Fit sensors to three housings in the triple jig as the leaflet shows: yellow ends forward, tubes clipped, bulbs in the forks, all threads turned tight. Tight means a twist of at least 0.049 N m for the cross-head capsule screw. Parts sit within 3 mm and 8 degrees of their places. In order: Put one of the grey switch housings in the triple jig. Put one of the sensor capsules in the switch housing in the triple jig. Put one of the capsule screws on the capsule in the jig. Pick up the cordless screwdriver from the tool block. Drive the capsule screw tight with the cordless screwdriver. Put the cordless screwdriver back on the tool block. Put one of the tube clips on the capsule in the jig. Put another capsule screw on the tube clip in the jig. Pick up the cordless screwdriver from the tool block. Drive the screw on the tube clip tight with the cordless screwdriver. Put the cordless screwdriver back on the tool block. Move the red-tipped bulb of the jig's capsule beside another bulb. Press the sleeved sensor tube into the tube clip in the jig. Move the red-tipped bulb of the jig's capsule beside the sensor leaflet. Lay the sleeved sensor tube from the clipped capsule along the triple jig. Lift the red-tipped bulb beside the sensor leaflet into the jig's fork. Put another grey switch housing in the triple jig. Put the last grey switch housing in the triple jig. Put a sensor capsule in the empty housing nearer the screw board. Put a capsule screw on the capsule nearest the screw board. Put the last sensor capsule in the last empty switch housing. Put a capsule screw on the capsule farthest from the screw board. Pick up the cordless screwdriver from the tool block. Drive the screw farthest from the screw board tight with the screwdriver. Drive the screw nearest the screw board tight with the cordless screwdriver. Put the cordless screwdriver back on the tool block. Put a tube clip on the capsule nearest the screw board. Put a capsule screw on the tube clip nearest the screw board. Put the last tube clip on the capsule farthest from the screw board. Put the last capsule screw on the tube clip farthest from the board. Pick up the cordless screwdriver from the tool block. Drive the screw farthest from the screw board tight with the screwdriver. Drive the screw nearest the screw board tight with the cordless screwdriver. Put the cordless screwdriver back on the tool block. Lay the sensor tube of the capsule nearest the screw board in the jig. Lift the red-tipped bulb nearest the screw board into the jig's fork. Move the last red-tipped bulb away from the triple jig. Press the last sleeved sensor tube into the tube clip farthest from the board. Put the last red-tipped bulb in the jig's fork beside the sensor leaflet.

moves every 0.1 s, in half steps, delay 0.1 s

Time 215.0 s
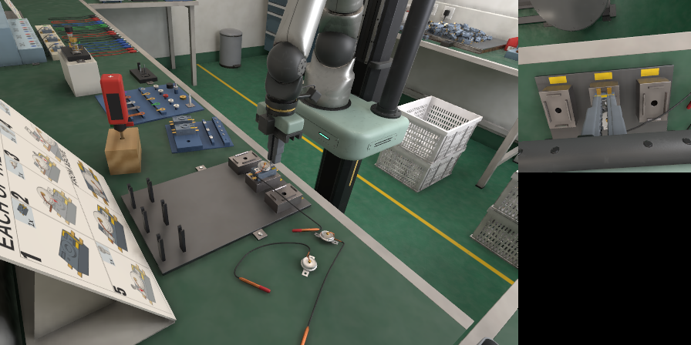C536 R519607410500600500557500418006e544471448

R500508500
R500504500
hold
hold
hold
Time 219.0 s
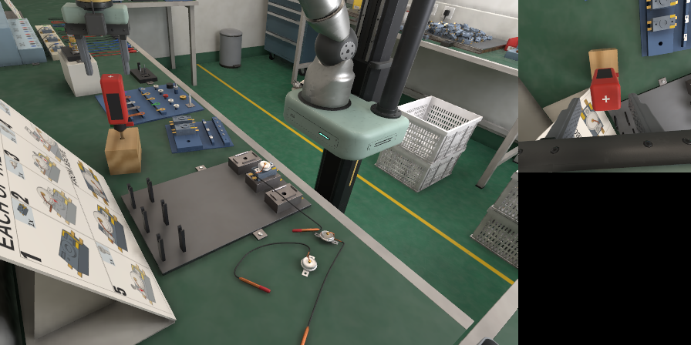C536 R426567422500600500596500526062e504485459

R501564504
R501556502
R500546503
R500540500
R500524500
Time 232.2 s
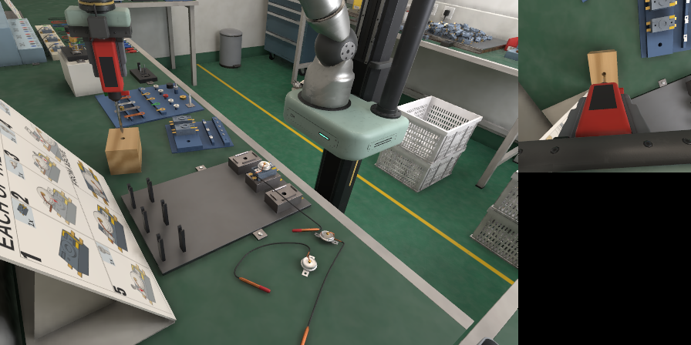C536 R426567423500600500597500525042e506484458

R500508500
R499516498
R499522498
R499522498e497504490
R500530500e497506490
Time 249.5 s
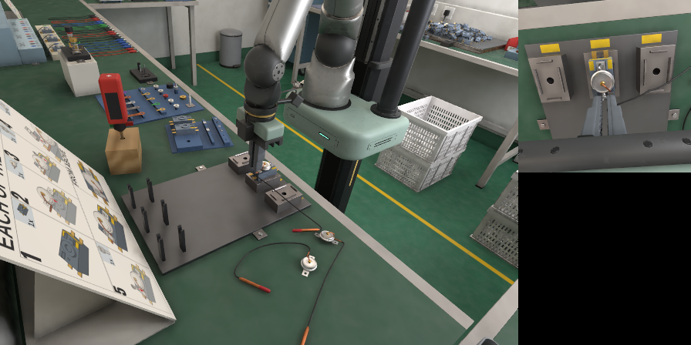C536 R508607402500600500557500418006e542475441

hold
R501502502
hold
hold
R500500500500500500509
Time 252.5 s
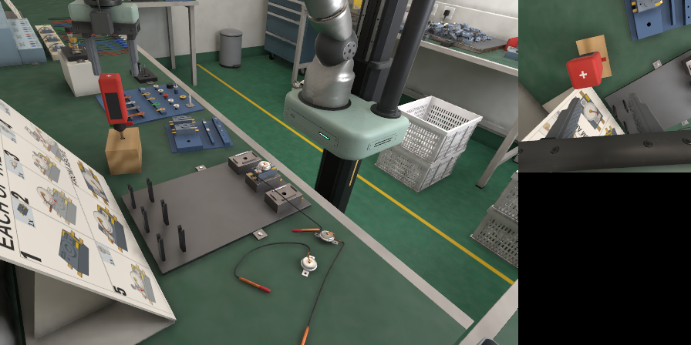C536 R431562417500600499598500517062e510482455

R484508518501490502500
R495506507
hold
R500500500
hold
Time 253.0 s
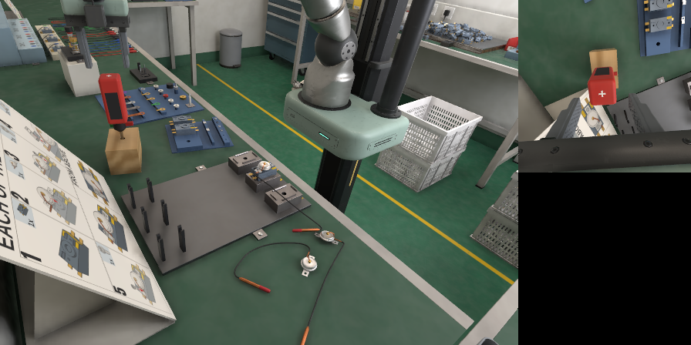C536 R426562422500600500597500526062e507483457

R498514501e501504492
R498534504
R497552503500502500500
R495564504
R497566503
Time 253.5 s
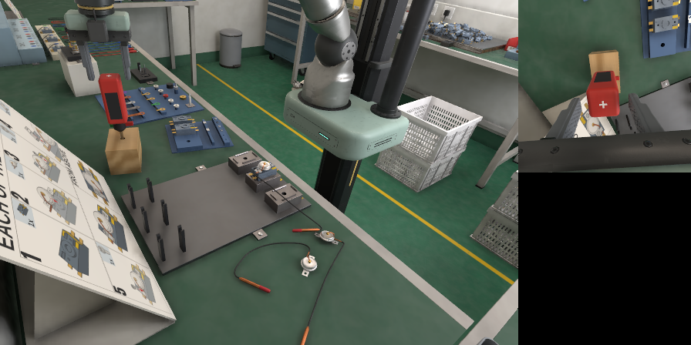C536 R425571423500600500597500525062e506485456

R497562503
R500552503
R500544503
R500530500
R500514500
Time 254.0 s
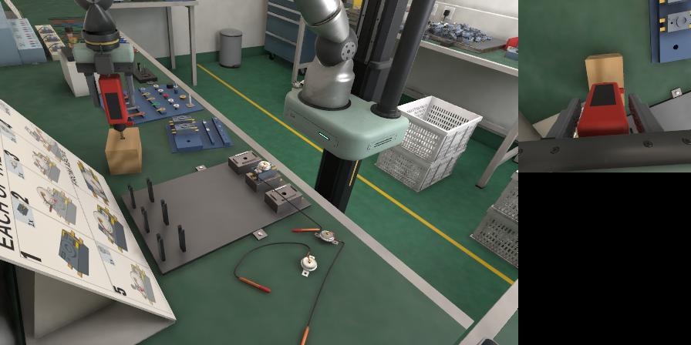C536 R425586424500600500597500525062e501489454

R500506500
hold
hold
R500498500500500500460
R500498500500500500460
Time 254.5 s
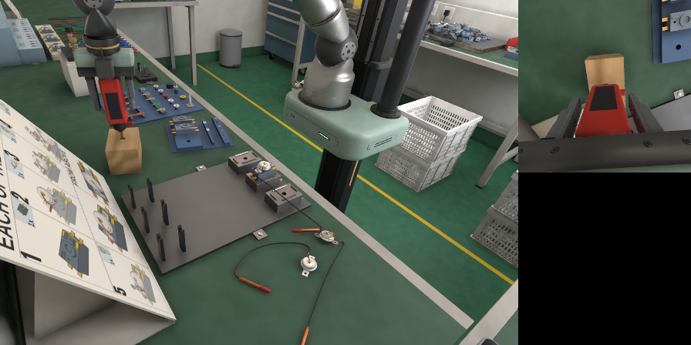C536 R425587424500600500597500525059e501490454

R500500500500500500476
hold
hold
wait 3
R498476501
R498450501
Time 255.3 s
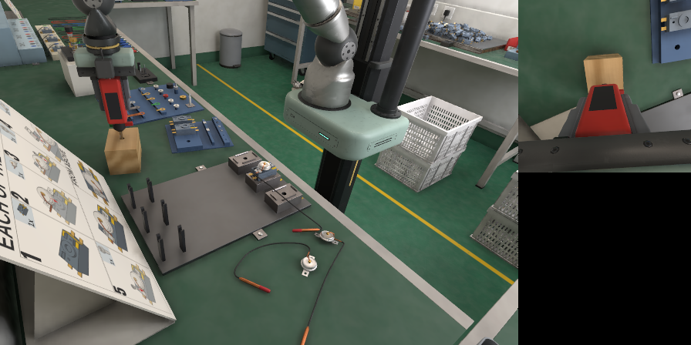C536 R425587424500600500597499525042e500490454

R498426501
R500416500
R506410498500502500500
R519414495500504500500
R554448486500508500500
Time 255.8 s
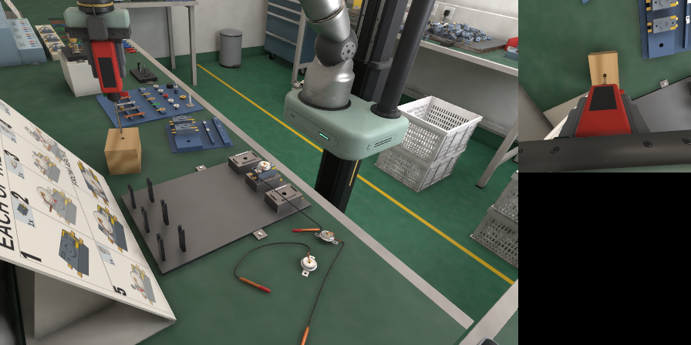C536 R426566424500600500597500524042e506485457

R586486478500512500500
R603504474500514500500
R604506475500514500500
R604504475499514498500
R603504474500514497500
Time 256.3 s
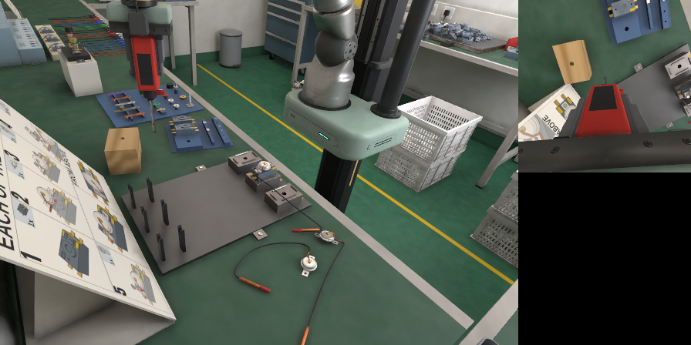C536 R450563418499600500599501512042e523474459

R603506474502514499500
R603506474500514500500
R603504474499514498500
R603504474500514497500
R603506474502514499500
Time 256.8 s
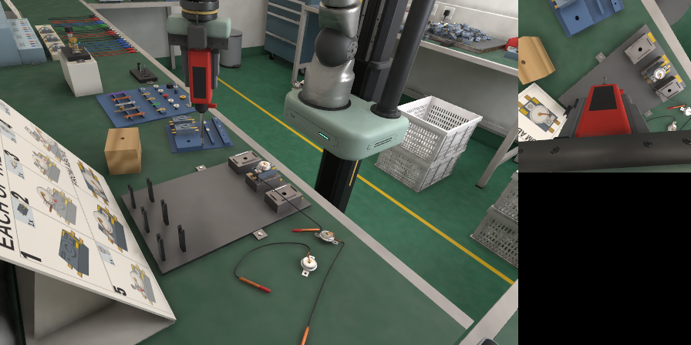C536 R479565411500600500600500498042e539467464

R603506474500514500500
R602504475500514500500
R596506477499514498500
R568516485499510498500
R536524490
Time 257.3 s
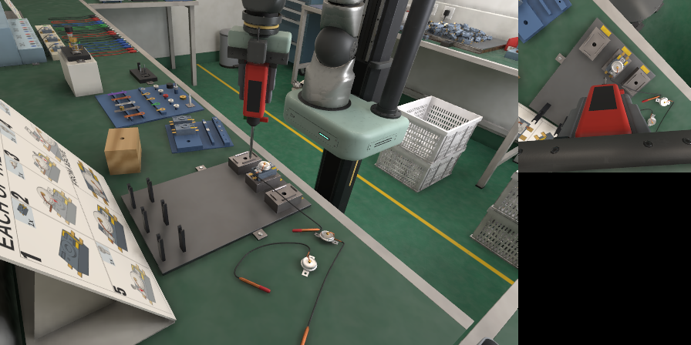C536 R507568404500600500599500485042e550464470

R513516497502502499500
hold
R500498500
hold
R500500500
R498506504
R496512508
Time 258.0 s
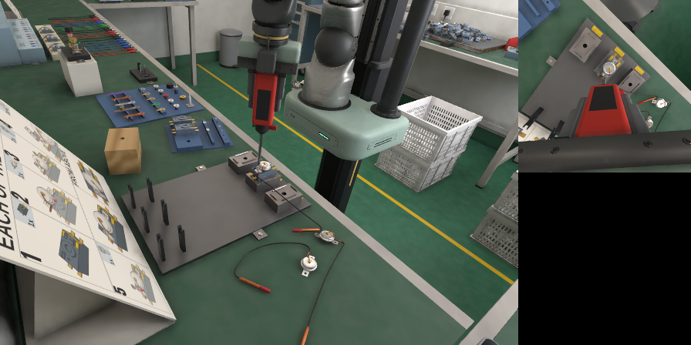C536 R509571404500600500599500483042e550464469

R498514507
R500514503
R500510500
R500512500
R500514500
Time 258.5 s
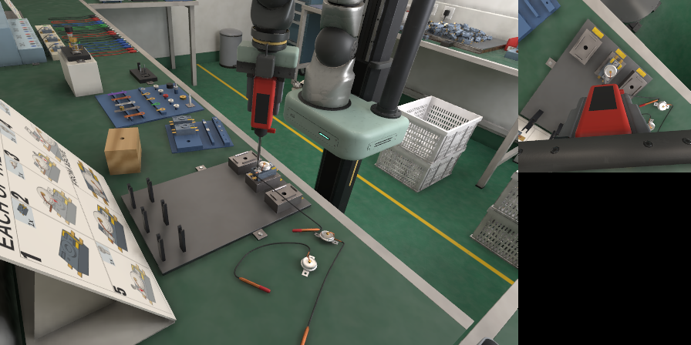C536 R509573405500600500599500484042e549464468

hold
hold
hold
R500514500
hold
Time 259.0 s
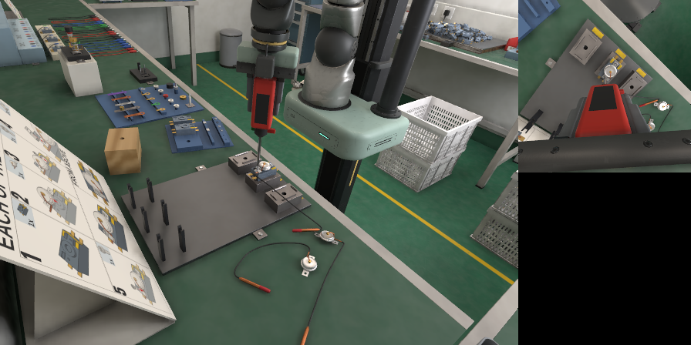C536 R509573405500600500599500484042e549464468

R500514500
hold
R500514500
hold
R500514500
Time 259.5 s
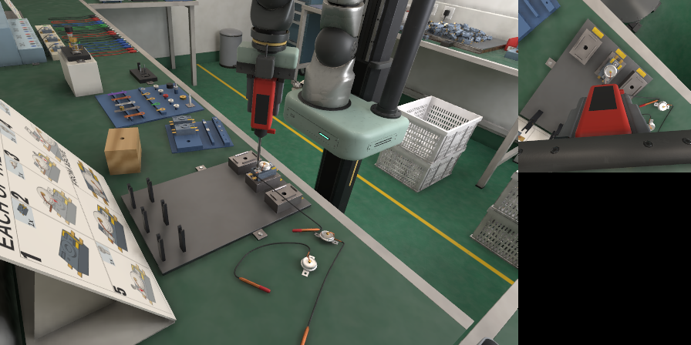C536 R509574405500600500599500484042e549464468

hold
hold
hold
hold
hold
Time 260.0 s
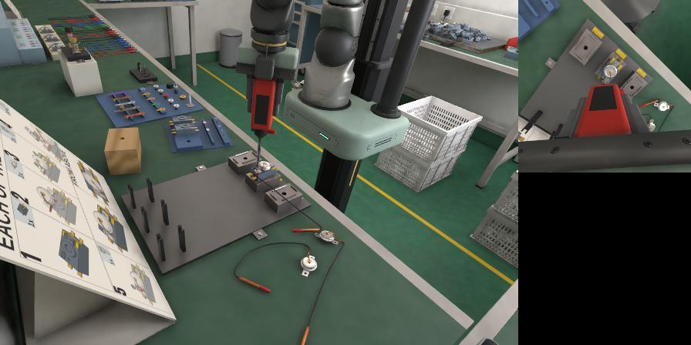C536 R509574405500600500599500484042e549464468

hold
R500512500
hold
hold
hold
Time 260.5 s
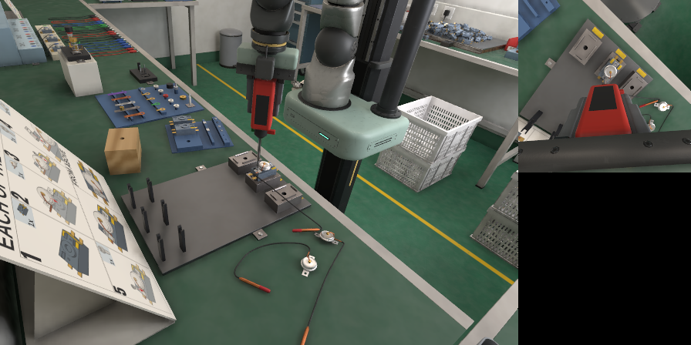C536 R509574405500600500599500484042e549464467

hold
hold
hold
hold
hold
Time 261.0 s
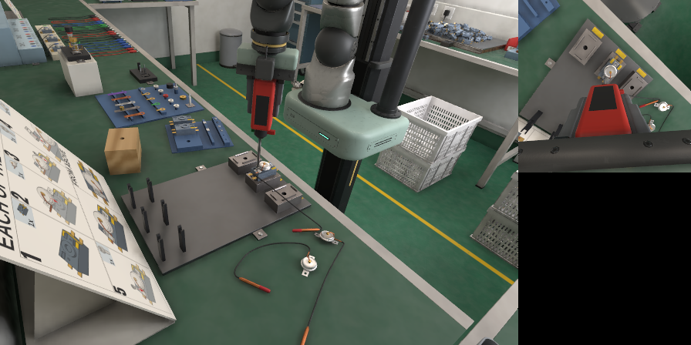C536 R509574405500600500599500484042e549465467

hold
hold
hold
hold
hold
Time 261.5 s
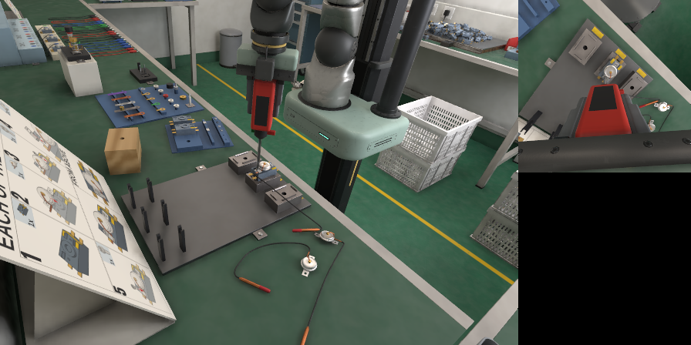C536 R509574405500600500599500484042e549465467

hold
hold
hold
hold
hold
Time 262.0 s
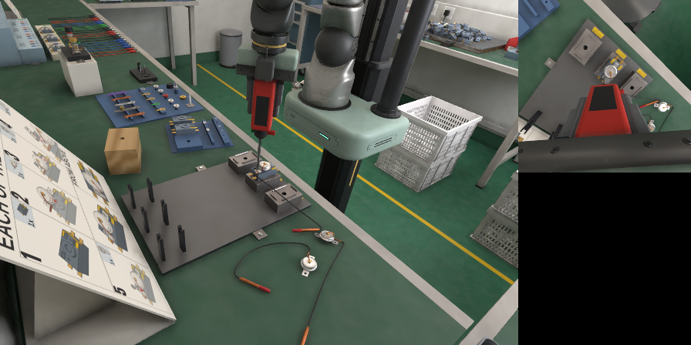C536 R509574405500600500599500484042e549465467

hold
hold
R500504500499494498500
R500500500499482498500
R500498500499474498500
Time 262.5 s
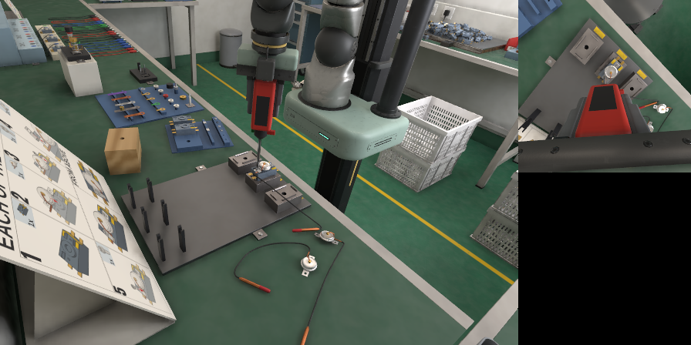C536 R509574405500600501599500489042e549465467

R502496499499470498500
R502494499499468498500
R502494499499468498500
R500492500499476498500
R500490500500486500500
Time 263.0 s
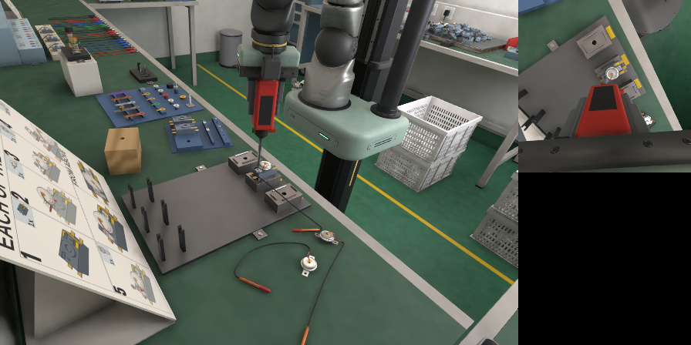C536 R509574405500600500598500518042e549464468

R500484500500492500500
R498478501
R487472503
R470470507
R439480514
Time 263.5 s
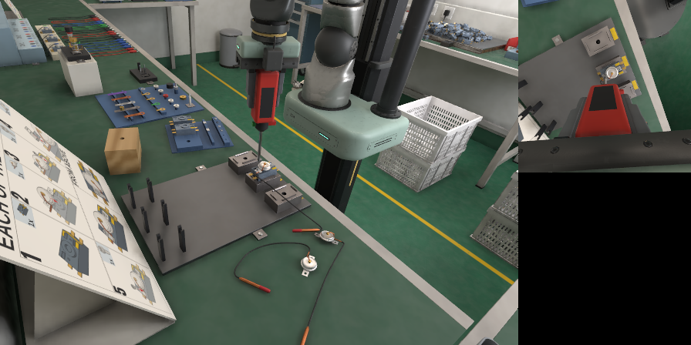C536 R508569405500600500597500525042e550464470

R413490521
R400496524
R398496525
R398496525
R398496525501502502500
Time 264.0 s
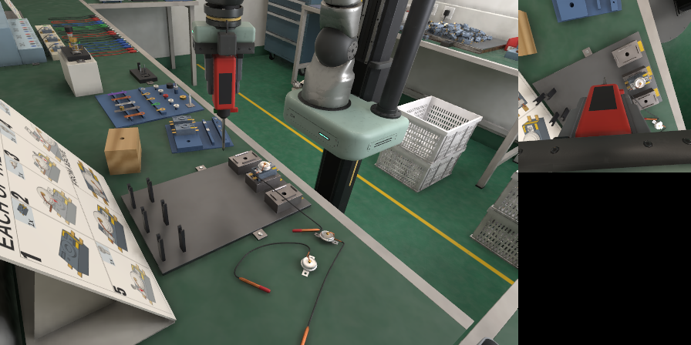C536 R485566410501600500597499525042e542466466

R398496525
R398494525e451520473
R400494524e448524476
R401496522
R397496526501500502500
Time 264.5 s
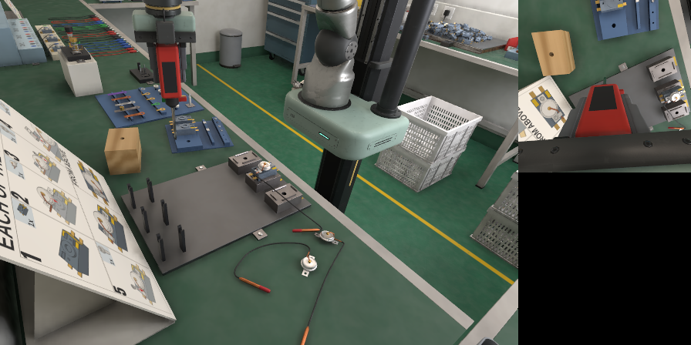C536 R457565416501600501597499525042e528471460

R398494525
R401496522
R409498522
R435510515500500503500
R465520508
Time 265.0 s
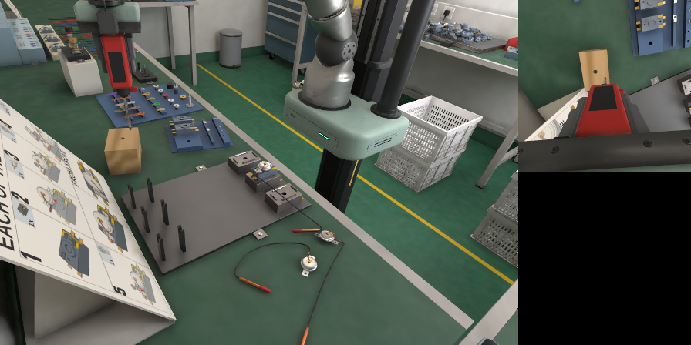C536 R429564423500600502597499525042e509482456

R488516502
hold
hold
hold
R505506496
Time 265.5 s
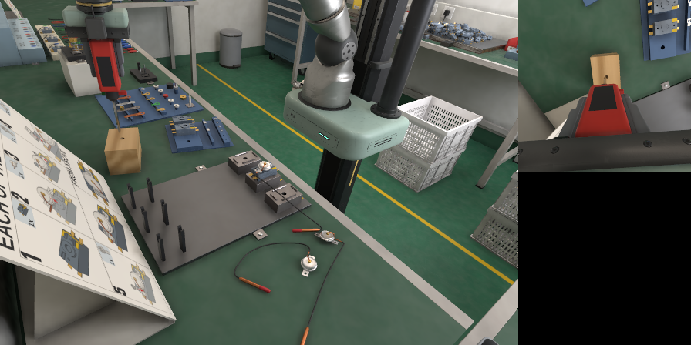C536 R424568424499600501597501525042e506485455

R508514494
R505520496
R502522499
R500530500
R500538500
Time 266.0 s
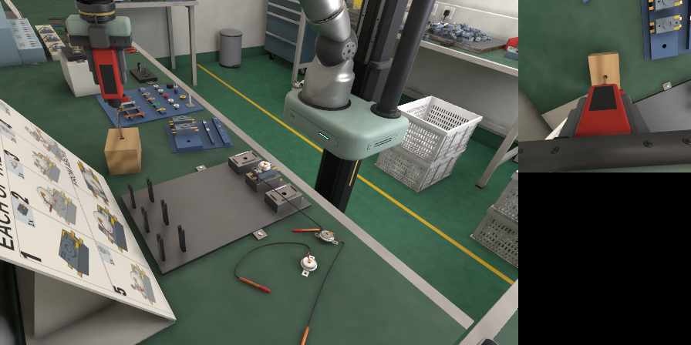C536 R425572423499600501597500525042e505485455

R500544500
R500546500
R500542500
R500534500
R500516500
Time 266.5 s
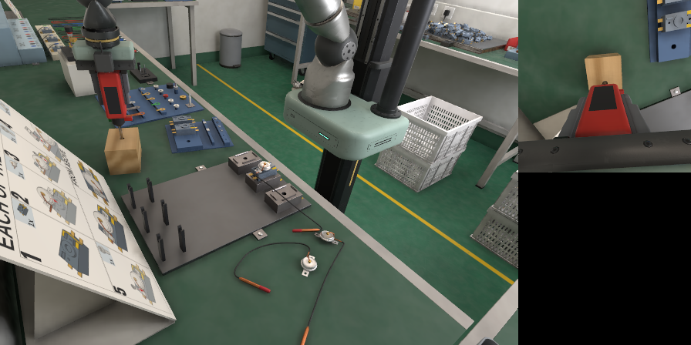C536 R425584423499600502597500525042e502489453

hold
hold
R500500500500500500520
hold
hold
